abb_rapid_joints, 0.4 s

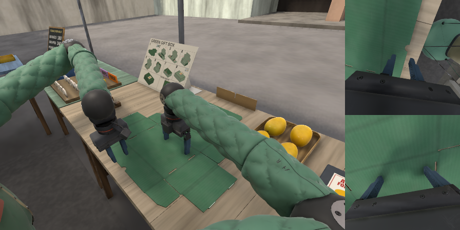R joints 91 35 -89 115 91 -91 79, 667 -35 15, 1 0 -100, 1 -100 0, 109. L joints 102 34 -94 140 92 -86 16, 462 27 48, 10 0 -99, -99 -1 -10, 36. Torso joints 462. Base. Camera 298 -484 513, 53 66 -53, 76 -65 -5
T_ROB_R: MoveAbsJ [91.1,34.7,-89.5,114.6,90.6,-90.7,79.5], vmax, fine, tool0;
T_ROB_R: g_MoveTo 108.9;
T_ROB_L: MoveAbsJ [101.8,34.4,-94.3,140.2,92.1,-85.7,15.9], vmax, fine, tool0;
T_ROB_L: g_MoveTo 35.5;
Set_torso [461.8];
Set_base [0.0,0.0,0.0];

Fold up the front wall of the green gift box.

T_ROB_R: MoveAbsJ [90.7,34.1,-90.7,114.6,89.6,-91.4,80.0], vmax, fine, tool0;
T_ROB_R: g_MoveTo 110.0;
T_ROB_L: MoveAbsJ [99.8,34.0,-96.1,140.5,88.9,-85.1,16.7], vmax, fine, tool0;
Set_torso [460.1];
Set_base [0.1,0.2,0.0];
